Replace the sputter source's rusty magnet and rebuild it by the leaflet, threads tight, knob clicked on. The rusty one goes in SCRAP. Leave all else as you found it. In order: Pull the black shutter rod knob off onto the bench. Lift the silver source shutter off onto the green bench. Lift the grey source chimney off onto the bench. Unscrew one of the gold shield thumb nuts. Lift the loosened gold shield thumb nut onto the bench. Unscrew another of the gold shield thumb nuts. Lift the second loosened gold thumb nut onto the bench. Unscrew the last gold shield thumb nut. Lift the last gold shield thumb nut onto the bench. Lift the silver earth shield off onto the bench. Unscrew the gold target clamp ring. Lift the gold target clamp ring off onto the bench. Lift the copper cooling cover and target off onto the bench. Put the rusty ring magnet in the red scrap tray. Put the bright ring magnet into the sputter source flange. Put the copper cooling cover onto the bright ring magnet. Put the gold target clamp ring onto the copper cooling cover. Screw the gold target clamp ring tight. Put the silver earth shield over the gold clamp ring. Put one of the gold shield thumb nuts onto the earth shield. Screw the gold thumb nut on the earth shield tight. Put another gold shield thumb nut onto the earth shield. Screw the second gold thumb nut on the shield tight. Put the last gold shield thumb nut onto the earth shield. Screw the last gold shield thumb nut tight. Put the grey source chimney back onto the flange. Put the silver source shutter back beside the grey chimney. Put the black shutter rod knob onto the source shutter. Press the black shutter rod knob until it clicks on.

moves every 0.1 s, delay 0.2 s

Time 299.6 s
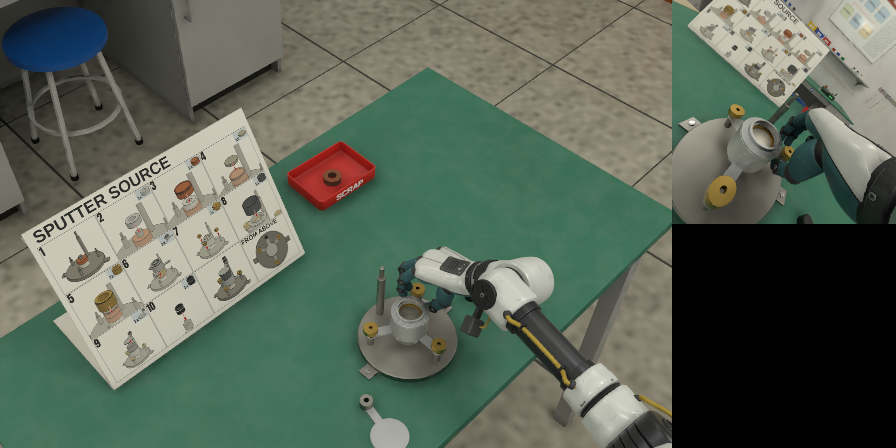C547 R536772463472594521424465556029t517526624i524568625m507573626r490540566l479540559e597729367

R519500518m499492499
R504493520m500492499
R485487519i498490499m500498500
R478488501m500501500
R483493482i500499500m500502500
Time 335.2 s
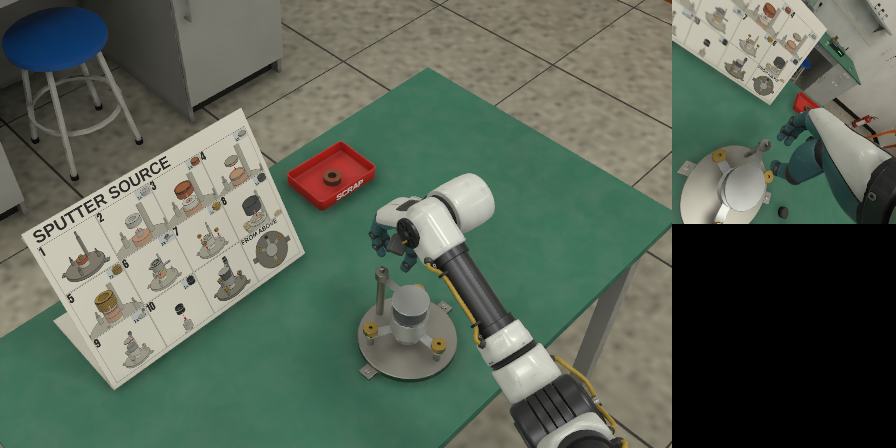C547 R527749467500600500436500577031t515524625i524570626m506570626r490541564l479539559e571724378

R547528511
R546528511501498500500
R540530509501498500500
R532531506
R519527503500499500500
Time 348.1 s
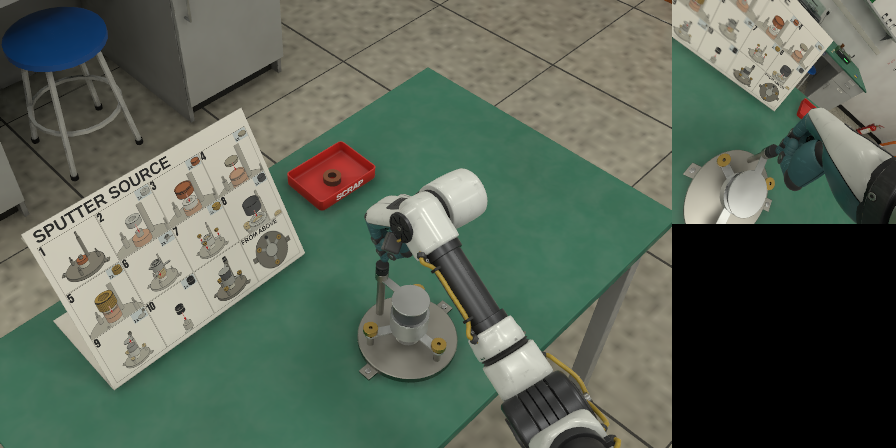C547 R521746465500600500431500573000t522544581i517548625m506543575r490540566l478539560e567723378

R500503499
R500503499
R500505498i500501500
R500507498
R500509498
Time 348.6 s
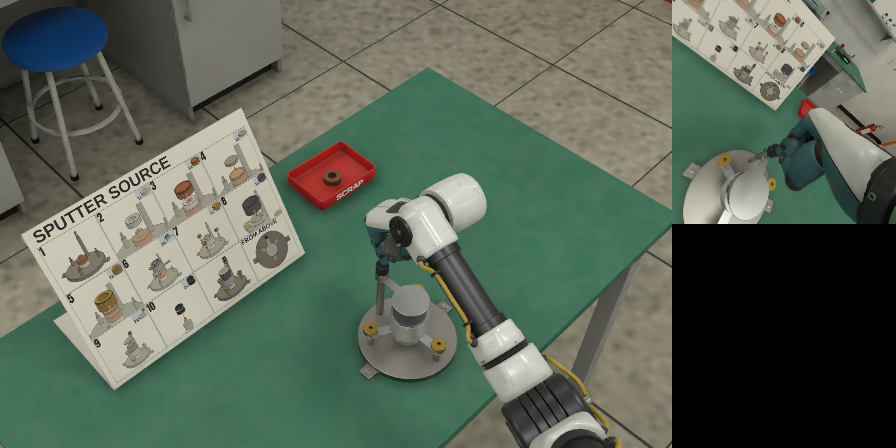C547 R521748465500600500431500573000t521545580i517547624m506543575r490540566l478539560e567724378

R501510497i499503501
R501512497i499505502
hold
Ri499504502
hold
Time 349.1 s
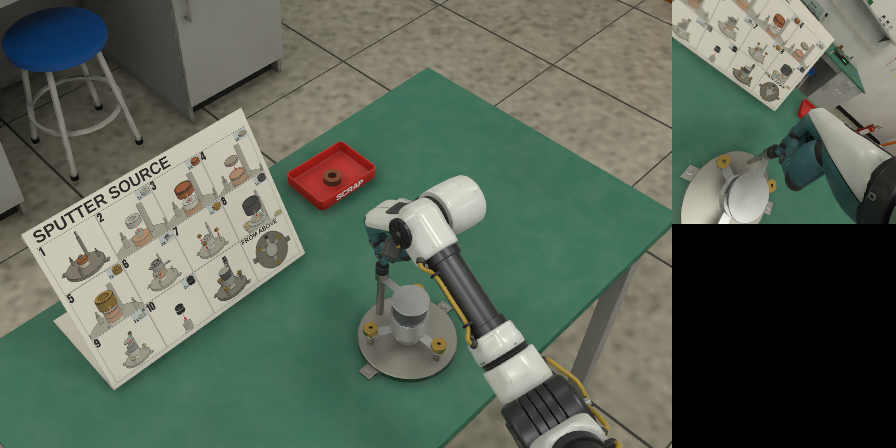C547 R521748466499600502431498573000t521545580i518545623m506543575r490540566l478539560e567724378

hold
R501500497
R501488496
R500472495i499504501
R499458491i500502500
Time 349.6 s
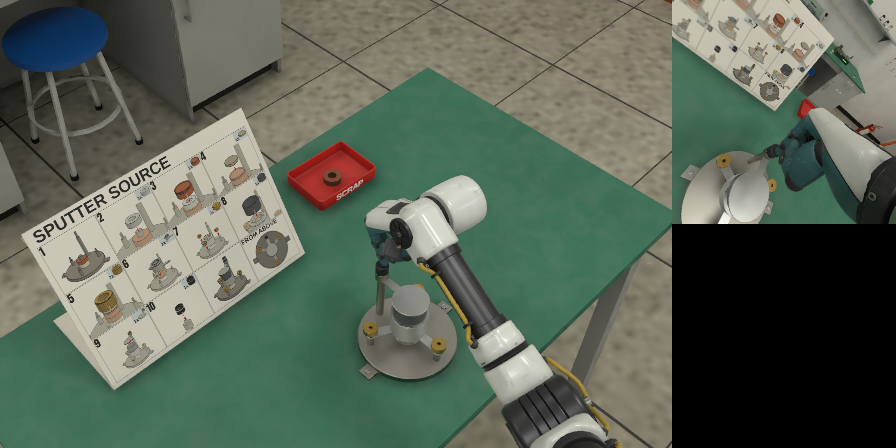C547 R521748465499600501431499573000t521544580i517547624m506543575r490540566l478539560e567724378

R499457479i500501500
R498462470
R498474470i500502501
R499483478i500502501
R500492488
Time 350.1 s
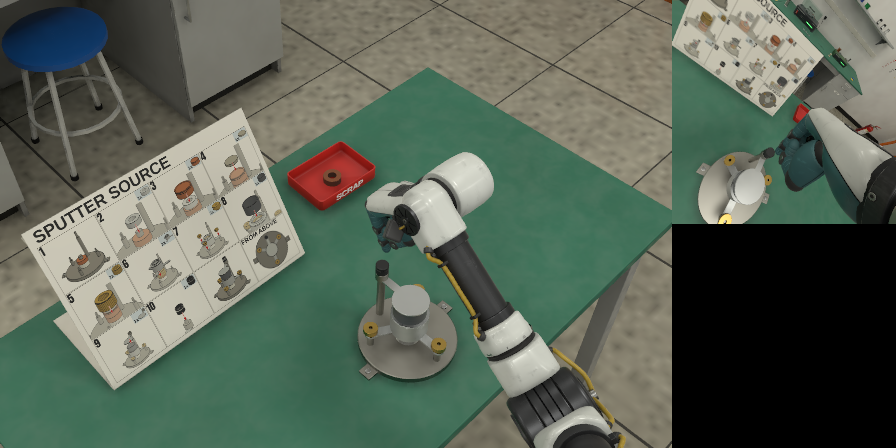C547 R521732458500600501431499573000t521544580i518546624m506543575r490540566l478539560e569723379

hold
hold
hold
hold
Rt500500508i499508502m500500504r500500501
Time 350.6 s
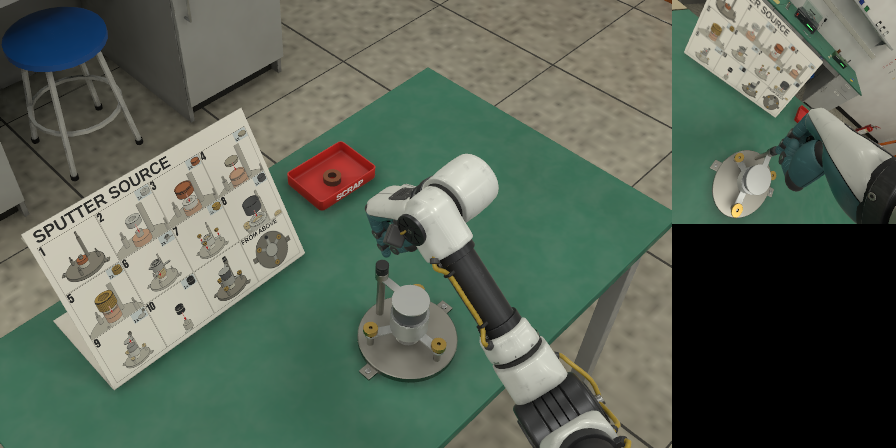C547 R520728452500600500431500573000t521544580i518548625m506543575r490540566l478539560e571724378

Rt498491529i499527504m499502520r500498513l501498505
Rt496467542i500540503m498522541r498508537l500500526
Rt495449532i503546498m498555543r497544552l497525546
Rt497456513i504532496m499552526r497561539l493561536
Rt498474500i503519496m500534508r499549514l494562513
Rm500516500r501525500l498537495
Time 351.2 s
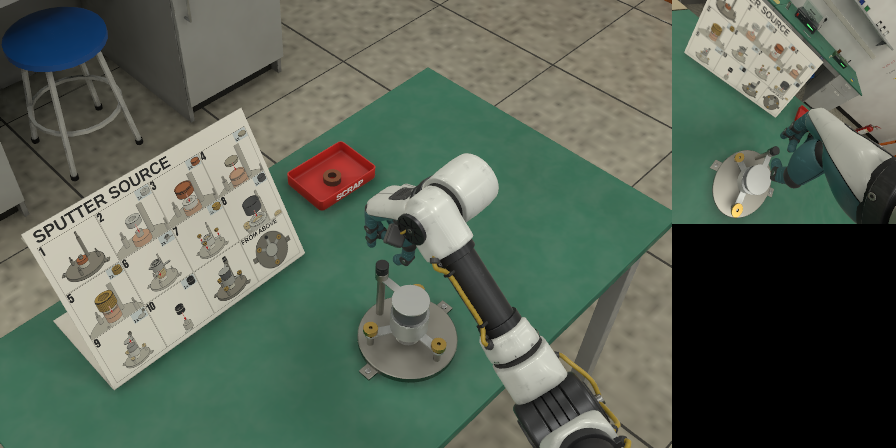C547 R521728452500600500431500573048t517514624i518587629m504567619r488552608l477541591e571724378

Rr501512498l500513495
hold
Rr500503499l500502499
hold
hold
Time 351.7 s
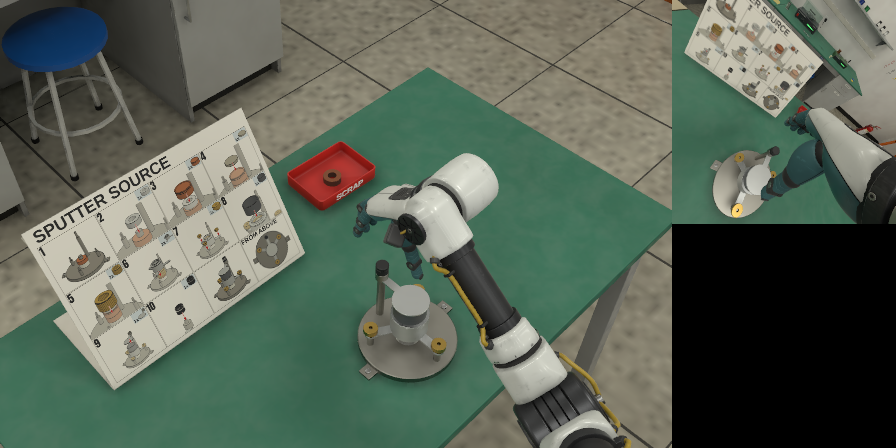C547 R520728452500600500431500573096t515488623i521606624m504606626r488606622l472603603e571724378

hold
hold
hold
hold
hold
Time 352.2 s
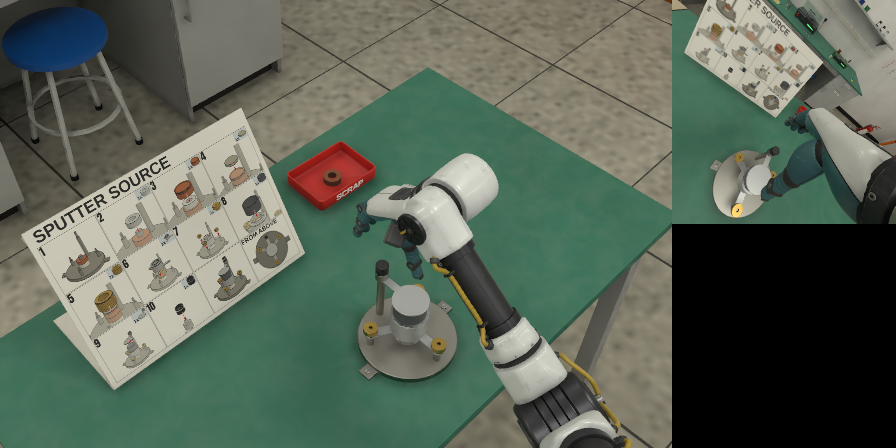C547 R520728452500600500431500573096t515488623i521606624m504606626r488607621l472605602e571724378

hold
hold
hold
hold
hold
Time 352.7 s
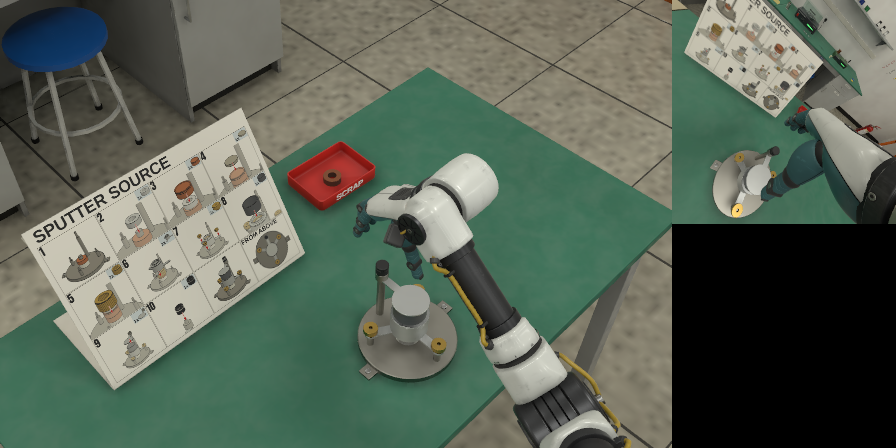C547 R520728452500600500431500573096t515488623i521606624m504606626r488607621l472605602e571724378

done
